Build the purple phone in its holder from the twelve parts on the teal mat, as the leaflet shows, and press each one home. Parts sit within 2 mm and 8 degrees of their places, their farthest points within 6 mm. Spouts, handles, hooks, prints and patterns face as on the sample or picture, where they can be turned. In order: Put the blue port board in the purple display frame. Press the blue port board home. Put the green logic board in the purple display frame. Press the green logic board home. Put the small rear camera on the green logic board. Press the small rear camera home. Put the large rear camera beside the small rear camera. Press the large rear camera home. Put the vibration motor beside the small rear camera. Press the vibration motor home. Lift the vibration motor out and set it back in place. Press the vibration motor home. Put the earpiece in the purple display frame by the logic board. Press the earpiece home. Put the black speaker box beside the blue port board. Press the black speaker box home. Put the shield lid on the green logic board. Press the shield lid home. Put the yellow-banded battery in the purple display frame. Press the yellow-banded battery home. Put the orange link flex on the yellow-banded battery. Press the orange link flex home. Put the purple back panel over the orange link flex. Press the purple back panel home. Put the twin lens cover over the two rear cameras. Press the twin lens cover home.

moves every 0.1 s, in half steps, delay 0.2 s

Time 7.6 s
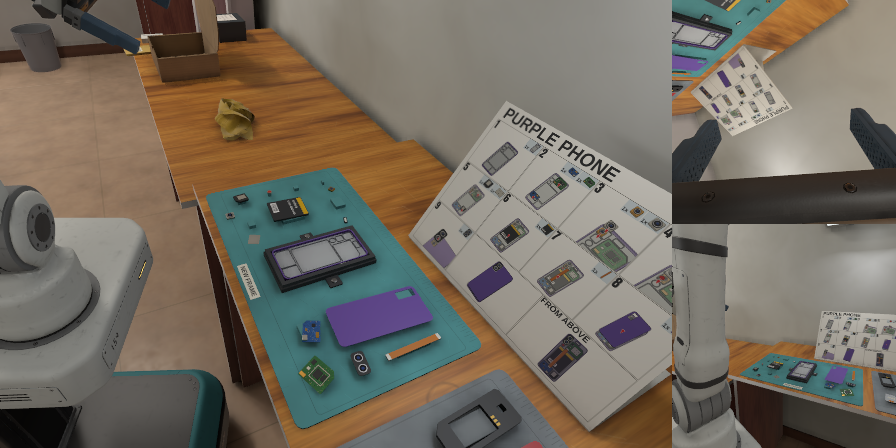C541 R435551418588548501515472595110e396504328

hold
B496500500
B486500500
B474500500
B468500500
B468500500
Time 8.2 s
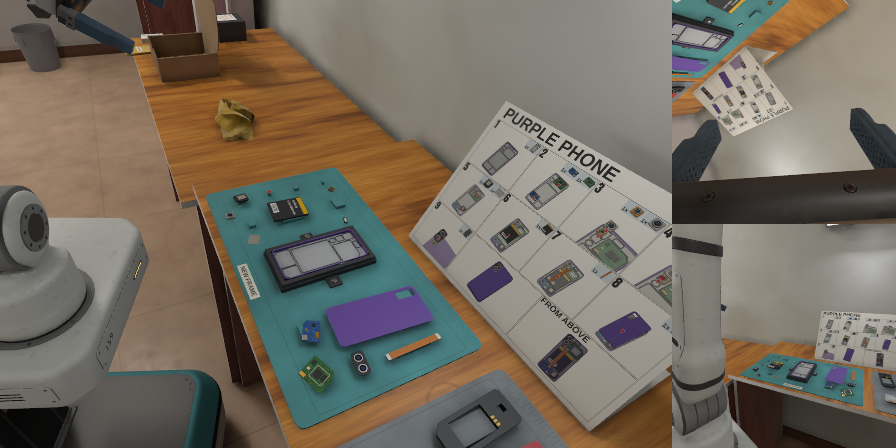C541 R432551418588548501515472595110e393504328

B474500500
B486500500
hold
hold
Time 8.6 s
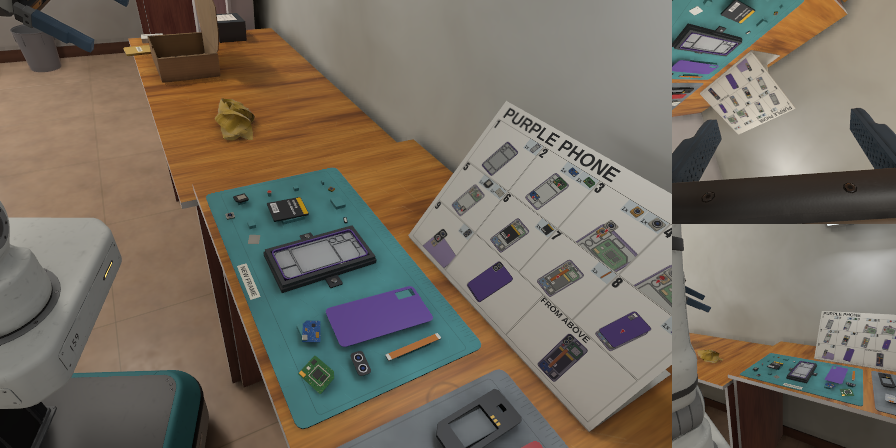C541 R419551417588548501515472595110e381504327

hold
hold
hold
hold
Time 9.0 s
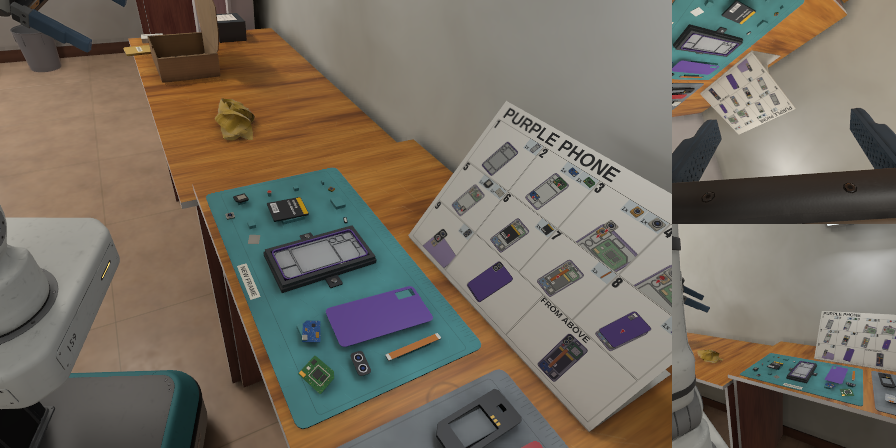C541 R419551417588548501515472595110e380504327

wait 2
R502502500
R504504497500502502500
R508508497501506506500
R511512494503508508500
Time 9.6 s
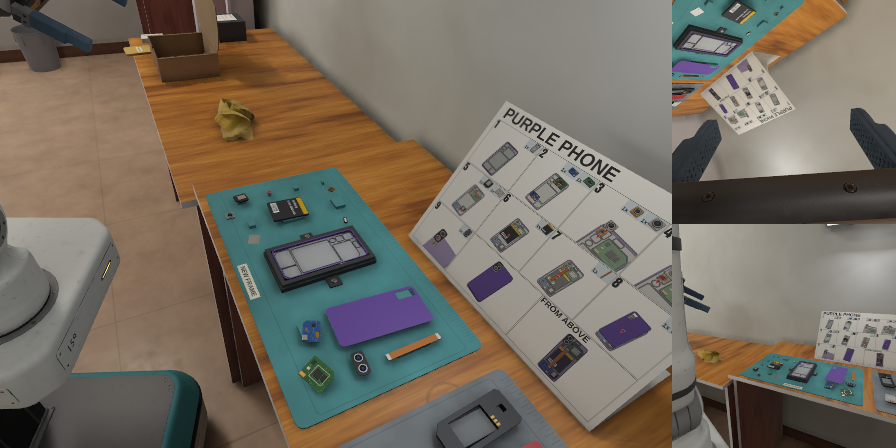C541 R419551417588548501515472595110e380504327

R515518492503510508500
R519520489505514509500
R523524489506516513500
R524528486506518515500
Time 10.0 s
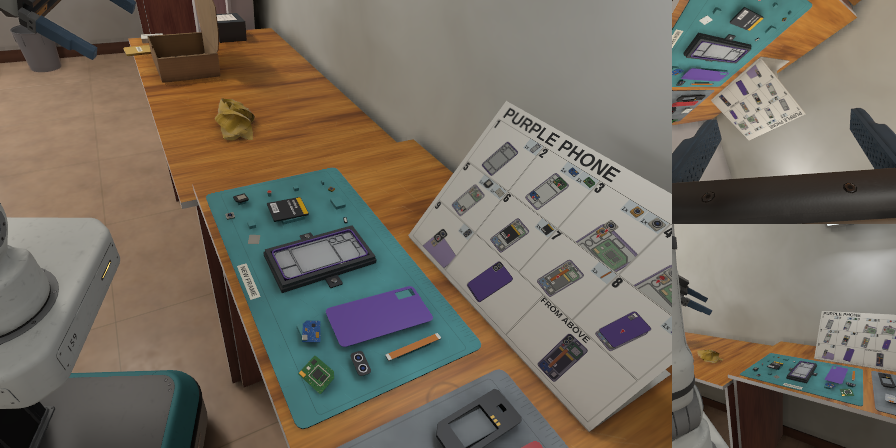C541 R421554416585552497521471593110e378503328

R526530484508520515500
R528532484511522517500
R530534482513526518500
R531536477515528518500
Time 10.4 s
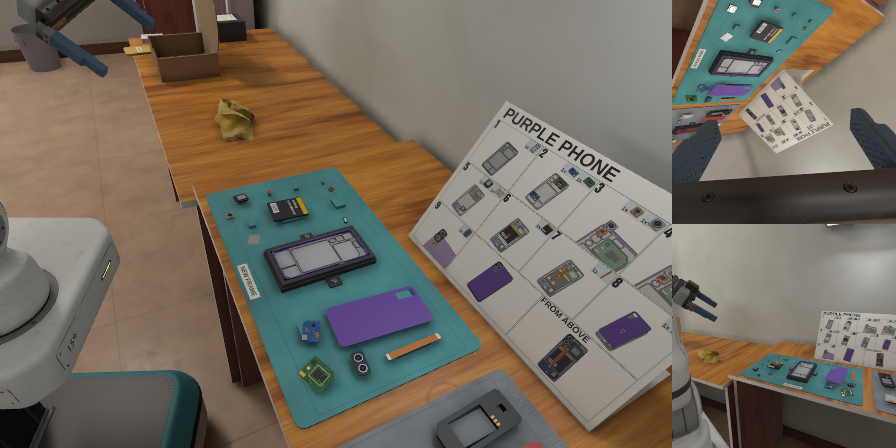C541 R426560413579561489537469588110e375503330

R533536477517530518500
R533536477521532519500
R535536477523536519500
R537536474523538519500
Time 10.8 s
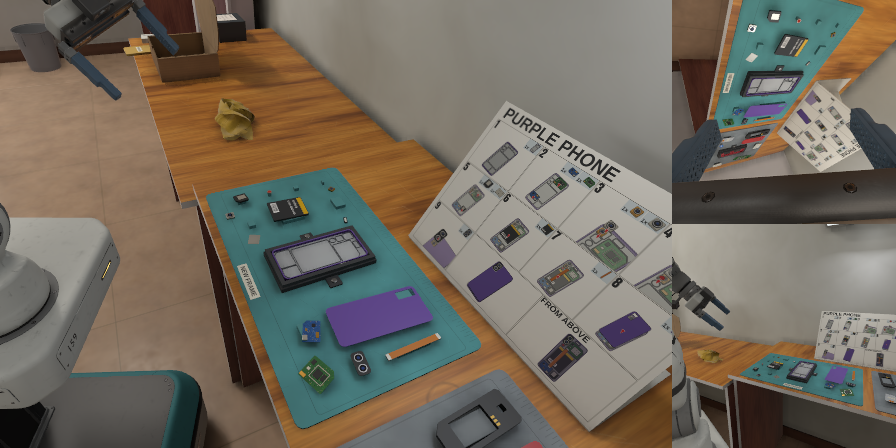C541 R433568408566572481558467575110e371502333

R541534474525540517500
R543532474528542514500
R544530471530544512500
R546526469530544510500
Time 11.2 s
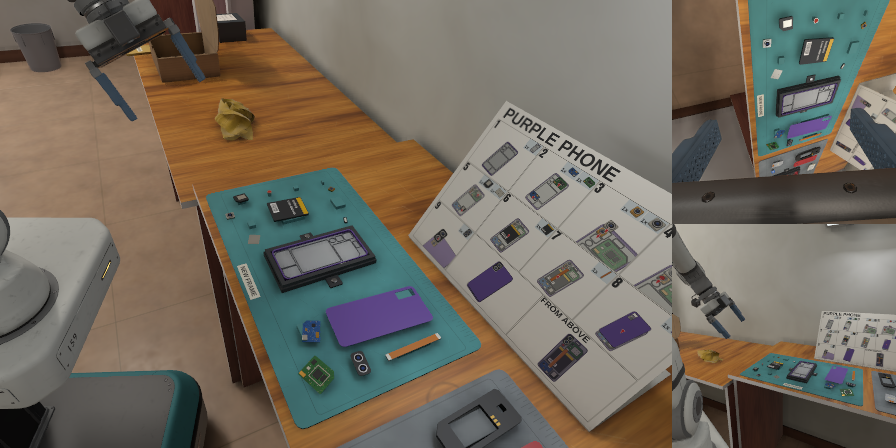C541 R441575403549584479580465549110e368501339

R548524467532546510500
R551522464531548508500
R555518460531550504500
R558514455533550501500
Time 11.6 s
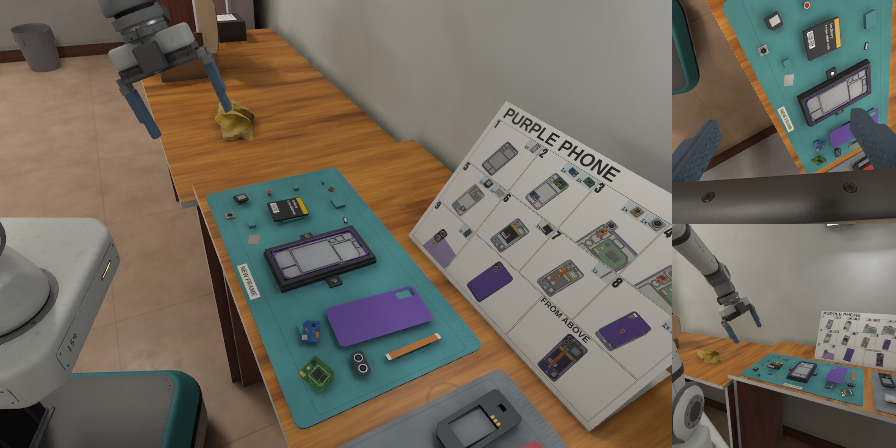C541 R451582397535592485593466511110e367501344

R560510451532550499500
R559508447530550498500
R558506443527550494500
R559502437527550492500
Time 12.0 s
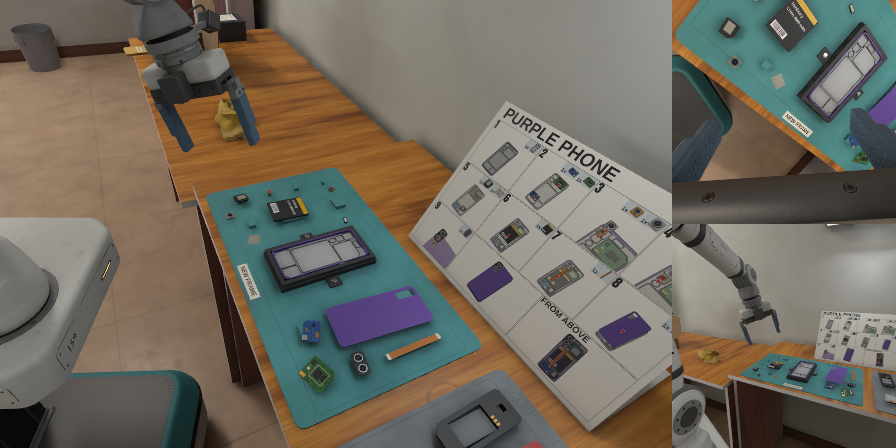C541 R463585388529595496590471468110e368500349

R557500431527550492500
R554498425525548490500
R550496424523546491500
R543496423521544489500
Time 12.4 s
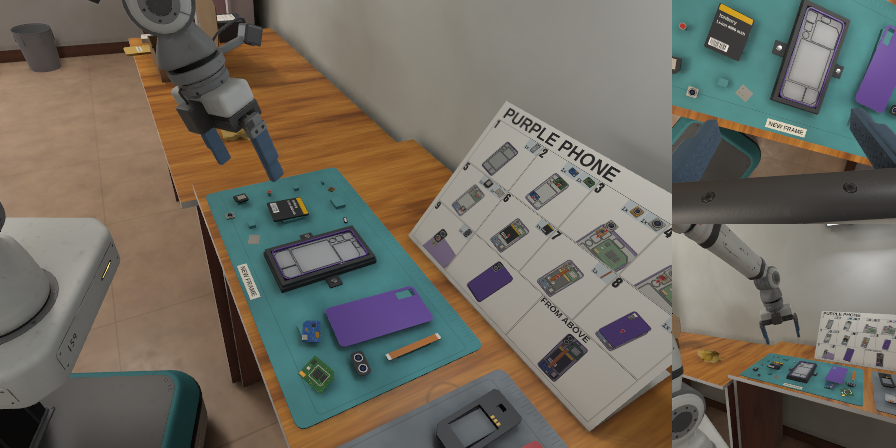C541 R475586374534594505570478432110e371500352

R539496424519542489500
R533494424517540489500
R527494425513536490500
R522496430511532490500
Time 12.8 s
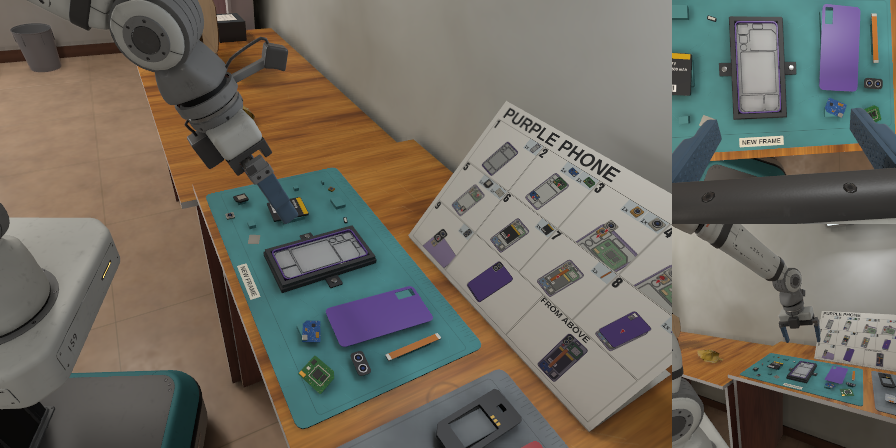C541 R485585358542590507542487410110e374500353

R519494437511530490500
R516494441509526493500
R511496448507522493500
R508496458505518495500
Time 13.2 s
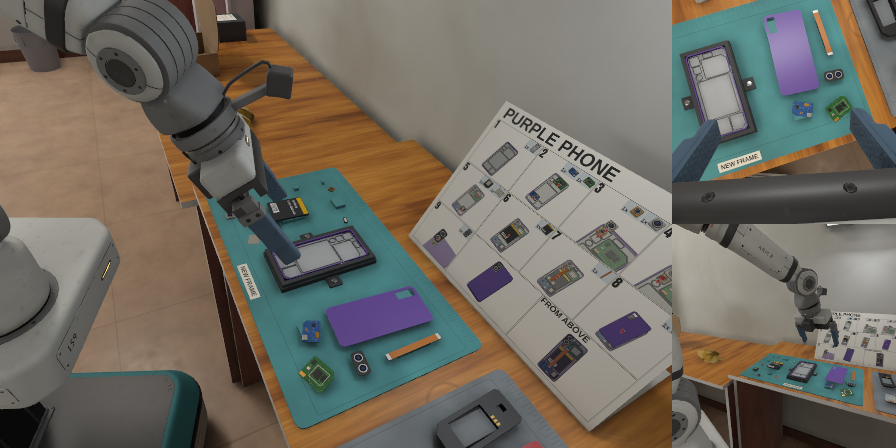C541 R491584343550586505518495402110e376500353

R504496469503514495500
R503498479504510497500
R501500490
R501500496
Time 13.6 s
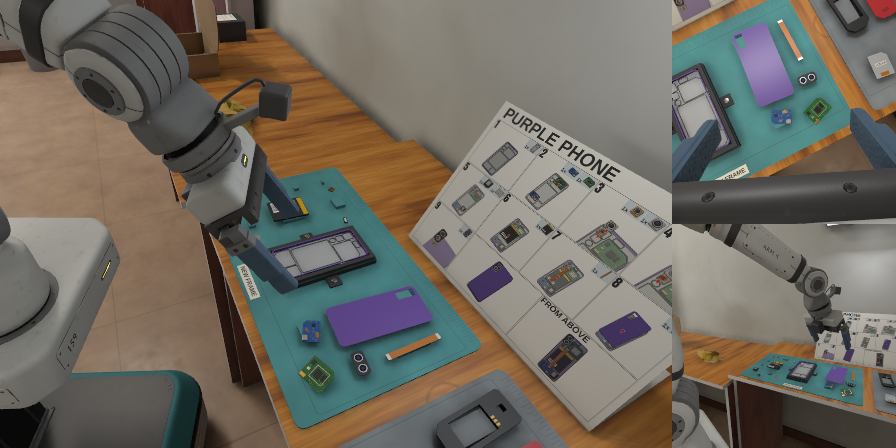C541 R492583334554584501504499400110e377500353

hold
hold
hold
R500504500
R500516500e498516500
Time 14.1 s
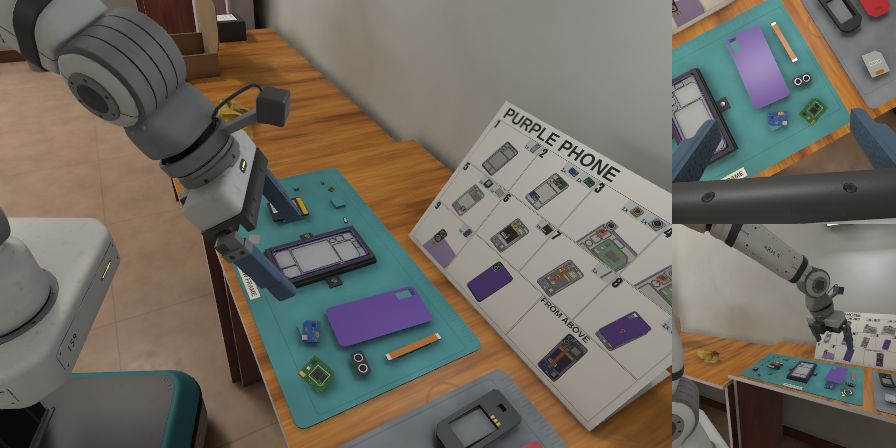C541 R493583333554584501502500400110e378500353

R500532500e498534500
R500544500e498544500
R500552500e502544500
R500552500e502544500
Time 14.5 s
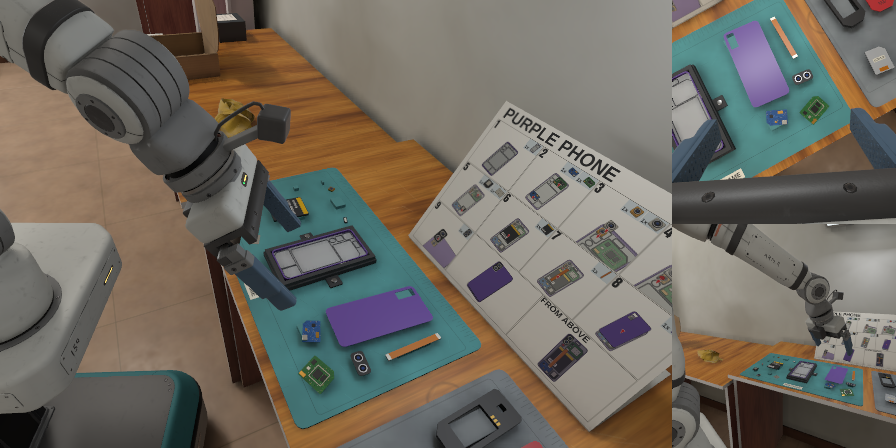C541 R493588333554584501502500400110e378504353

R500548500e500544500
R500542500e498544500
R500542500e498544500
R500542500e498544500
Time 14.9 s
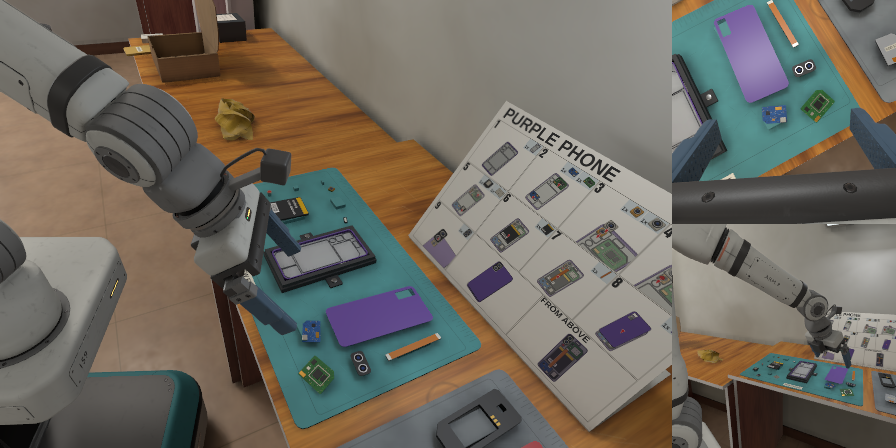C541 R493599333554584501502500400110e378513352

R498544500e498544500
R500540500e498542500
R500530500e494542501
R500516500e494528501
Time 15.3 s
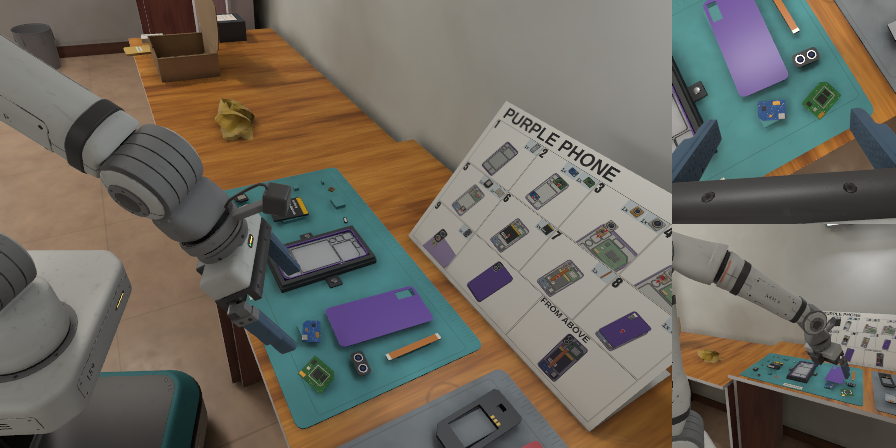C541 R493608333554584501502500400110e378523353

hold
hold
hold
hold
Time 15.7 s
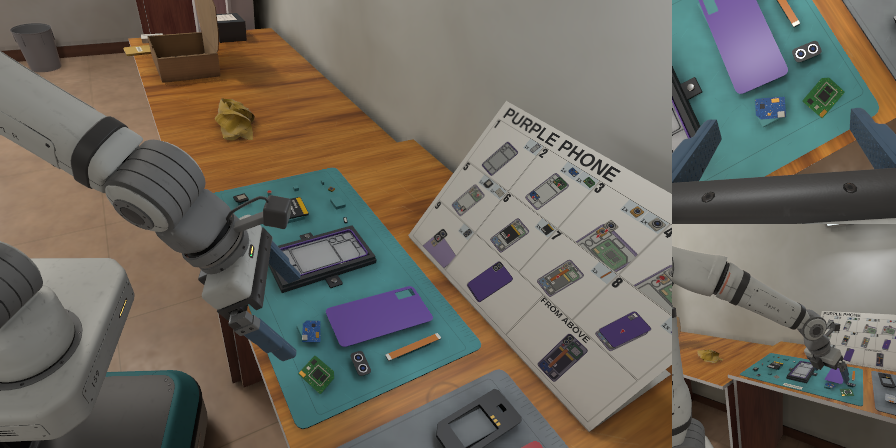C541 R493611333554584501502500400110e377529353

R500502500500500498460
R502504500500500498460
R504506501500500500460
R507512503500500502460
R510516503500500500460
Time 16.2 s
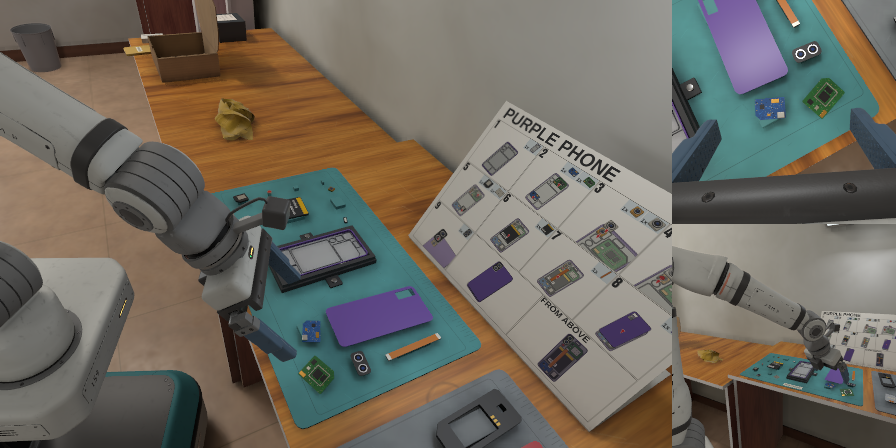C541 R493612333555583501502500400106e377529353

R512518502500500500460
R512520502500500500460
R515522504500500500460
R515522504500500500460
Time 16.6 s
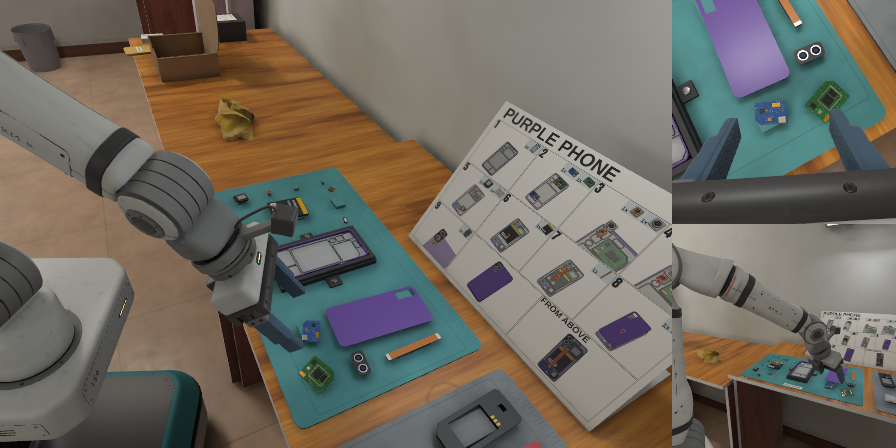C541 R495615333555584501502500400070e381529352

R513520504502500500464
R510516503
R508512501
R506508501
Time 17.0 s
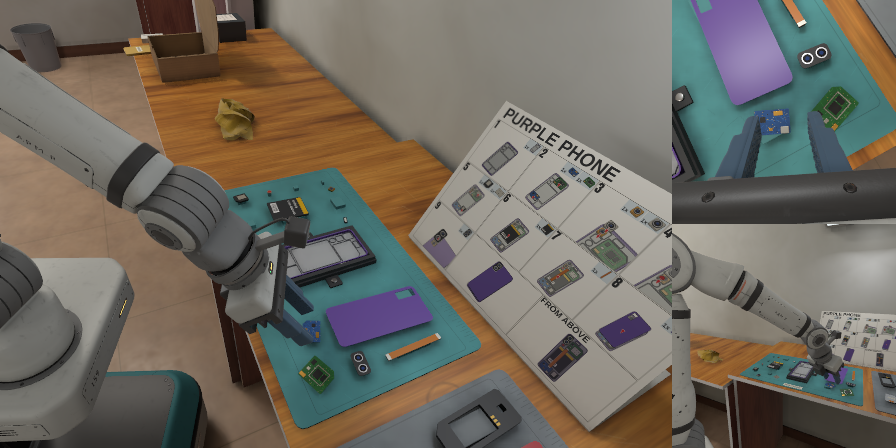C541 R498619334555584502502500400034e385529351

hold
hold
hold
hold
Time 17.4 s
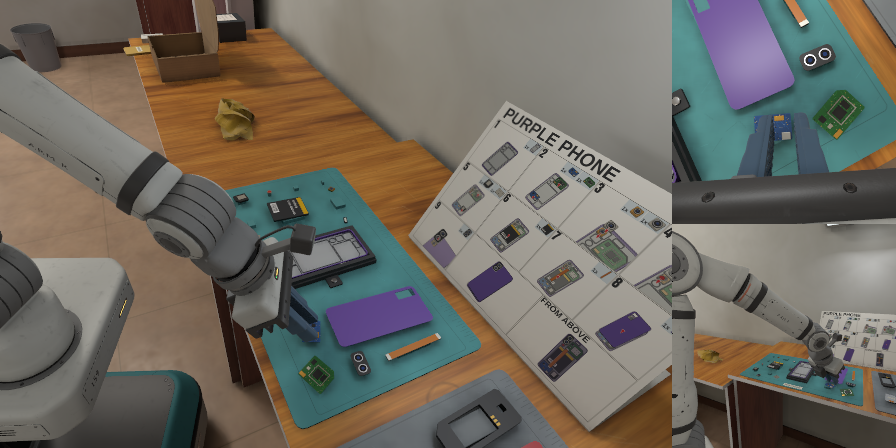C541 R499621334555584502502501400016e387529351

R500508500
R500516500
R500518500
R500516500
R500510500
R500506500
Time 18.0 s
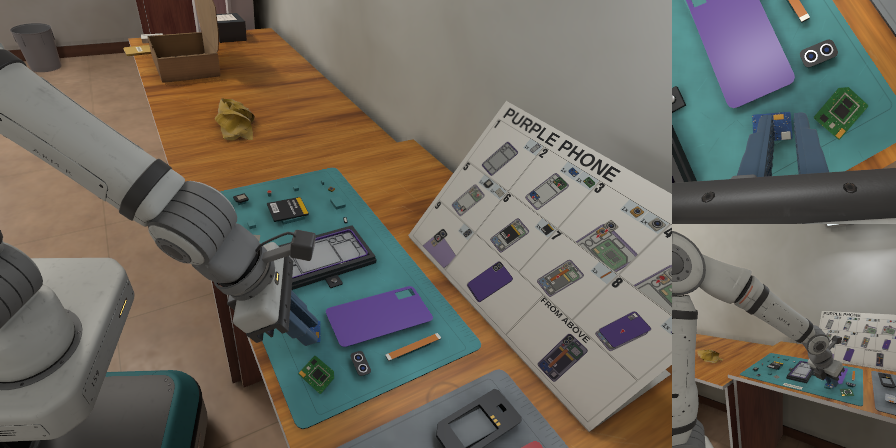C541 R499624334555584502502501400016e389529350

hold
hold
R500502500498500500497
R500502500498500500496
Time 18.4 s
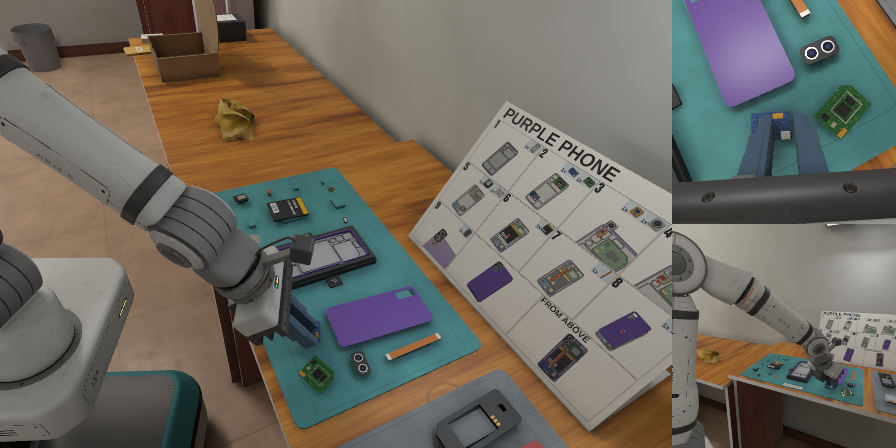C541 R499625334555584502502501400016e389529350

hold
R500502500500500500497
hold
R500500500500500500497
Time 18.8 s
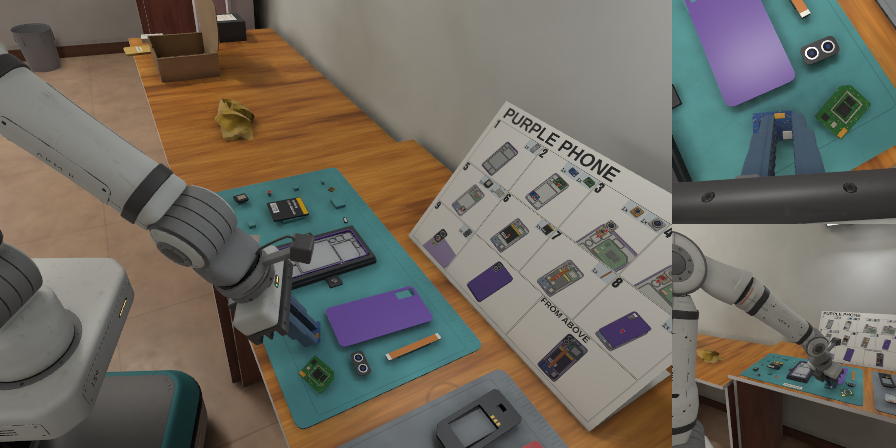C541 R499625334555584501502500400013e389529350

hold
hold
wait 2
R500490498
R500476500
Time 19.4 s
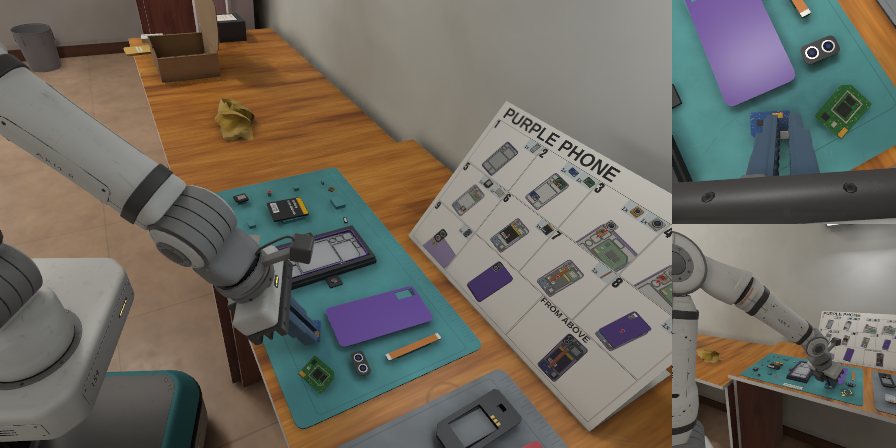C541 R499625334555584501502500400007e389529350

R499466504500498500500
R498466512500496500500
R490478532500488500500
R482490557500480500500
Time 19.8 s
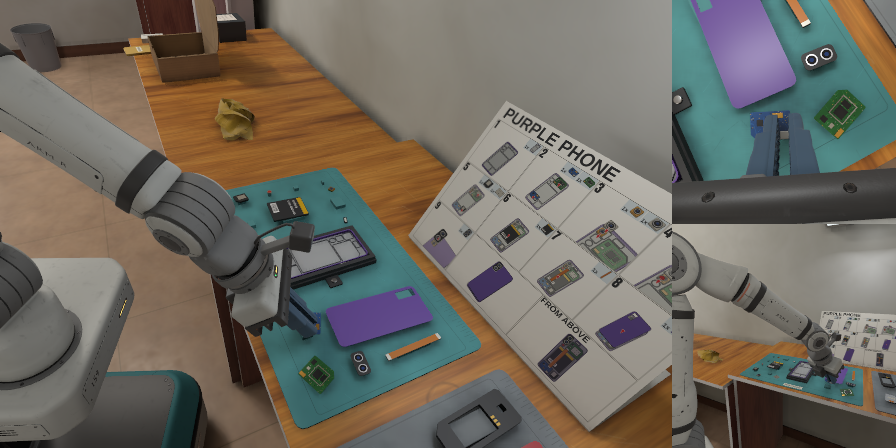C541 R499620335555584502503500400007e387529351

R473498579500472500500
R469500591500468500500
R469498595500466500500
R469500593500468500500
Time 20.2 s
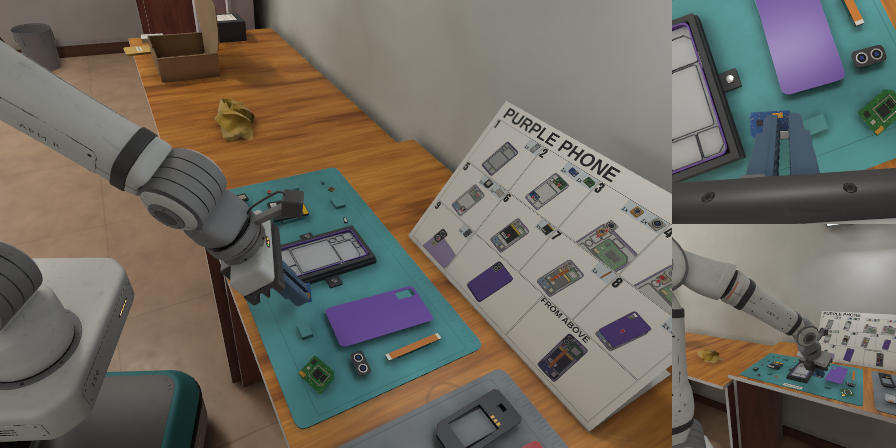C541 R495618348554584510519500402007e382529352

R475506576500474500500
R480510557502480500500
R490512532502488500500
R496512513500494500500
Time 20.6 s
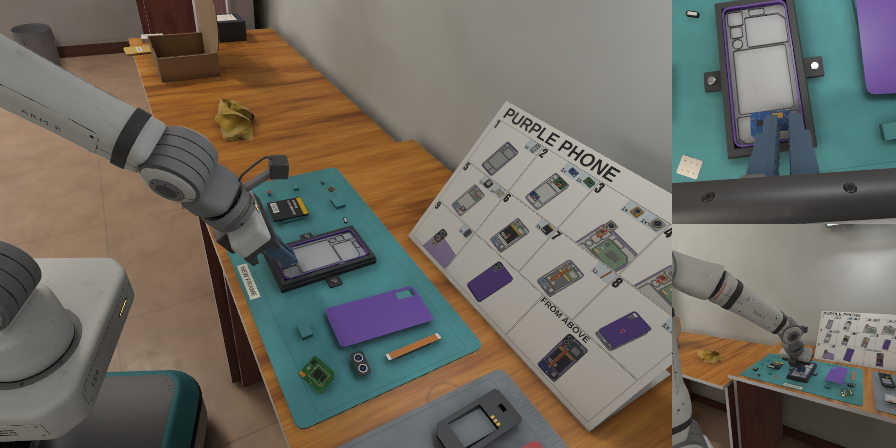C541 R489619366551584521539499408007e377529353

R500508502
hold
R500500498
hold
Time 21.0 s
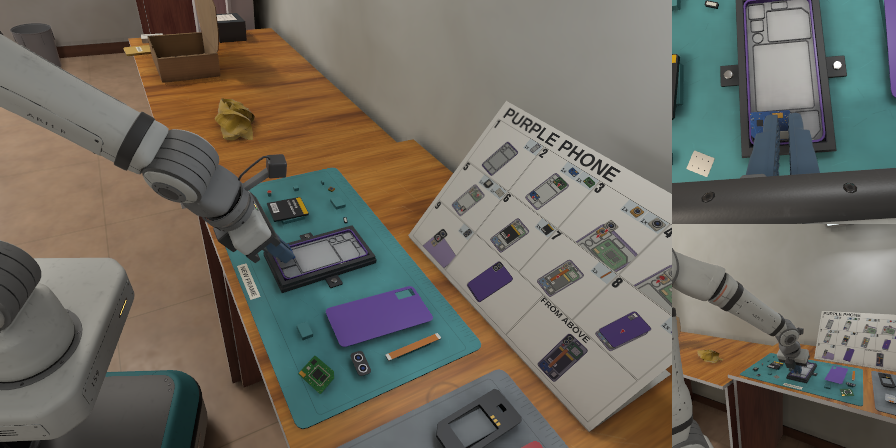C541 R488621369550584523543499410007e377529353

hold
R500506500
R500510500502498500500
R500512498
R500510498500498500500
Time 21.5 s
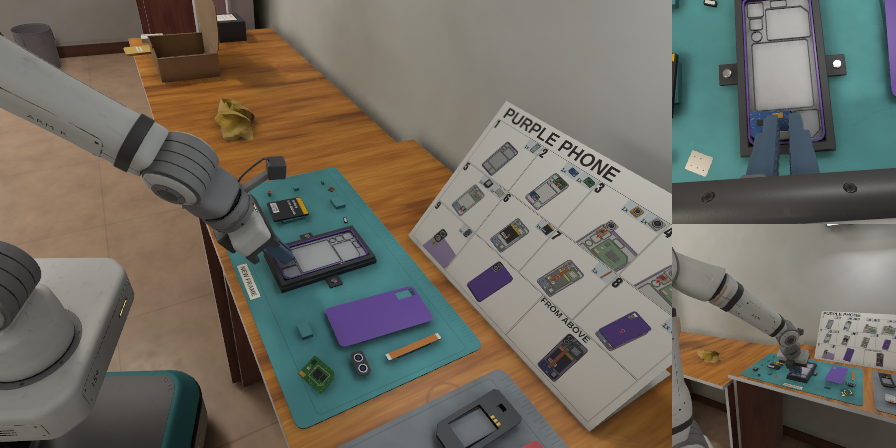C541 R488622369550583524543500410007e377529353

R500508498500498500500
hold
R500502500
hold
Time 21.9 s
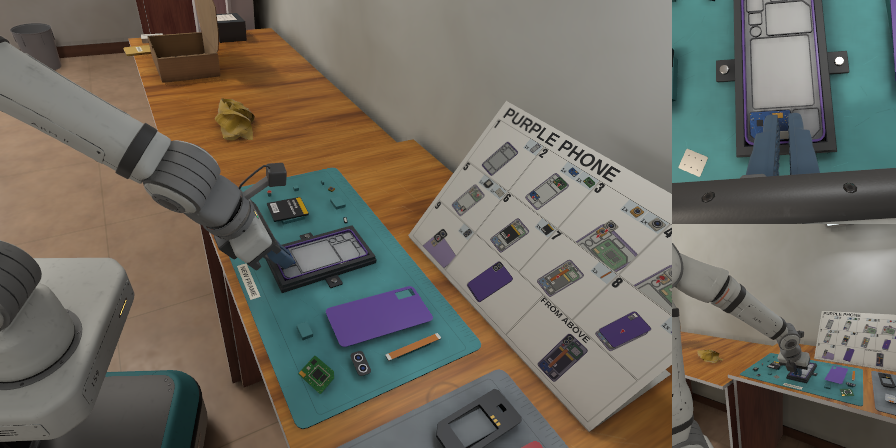C541 R488624368550583525545500410007e379529353

hold
R500500500500500500505
hold
hold
hold
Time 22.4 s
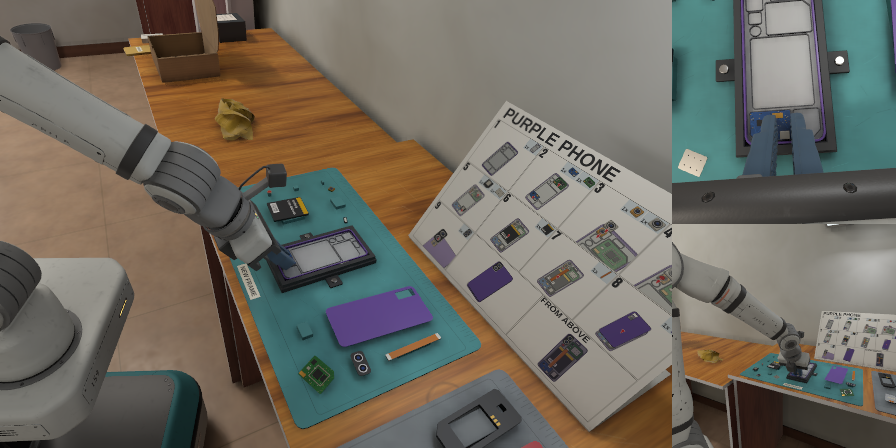C541 R488624368550583525545500411012e379529353

hold
R500496500
R500492500
hold
R500496502500500500497
R502498514500502502500
